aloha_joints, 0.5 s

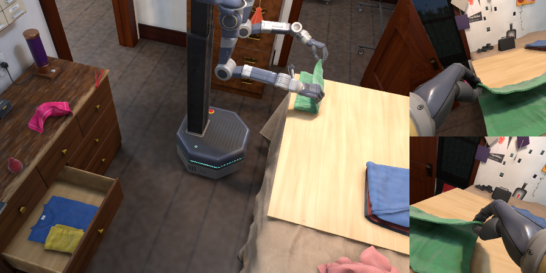R joints -8 4 16 89 42 -37 -26, 562 -157 580, 41 38 -83, 90 -2 44, 1, tips 16 42 123, 21 56 126, 4 59 125, -13 50 122, -27 52 110. L joints 17 4 -6 86 56 -39 -32, 559 161 581, 40 -49 -78, -90 -5 -43, 0, tips 15 -45 122, 21 -58 126, 4 -56 124, -12 -52 122, -27 -53 109. Torso joints 644. Base. Camera 364 -1612 1749, -17 64 -75, 95 30 4
[0.293, 0.070, -0.099, 1.506, 0.972, -0.684, -0.564, 0.00, 0.015, -0.045, 0.122, 0.021, -0.058, 0.126, 0.004, -0.056, 0.124, -0.012, -0.052, 0.122, -0.027, -0.053, 0.109, -0.143, 0.064, 0.283, 1.555, 0.733, -0.638, -0.452, 0.01, 0.016, 0.042, 0.123, 0.021, 0.056, 0.126, 0.004, 0.059, 0.125, -0.013, 0.050, 0.122, -0.027, 0.052, 0.110, 0.644, 0.000, 0.000, 0.000]

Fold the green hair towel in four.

[0.313, 0.000, -0.083, 1.523, 1.135, -0.686, -0.784, 0.00, 0.017, -0.057, 0.117, 0.020, -0.046, 0.122, 0.004, -0.054, 0.123, -0.012, -0.052, 0.122, -0.027, -0.053, 0.109, -0.137, -0.021, 0.281, 1.578, 0.919, -0.576, -0.646, 0.00, 0.017, 0.054, 0.118, 0.020, 0.045, 0.121, 0.005, 0.052, 0.122, -0.013, 0.050, 0.122, -0.027, 0.052, 0.110, 0.644, 0.000, 0.000, 0.000]
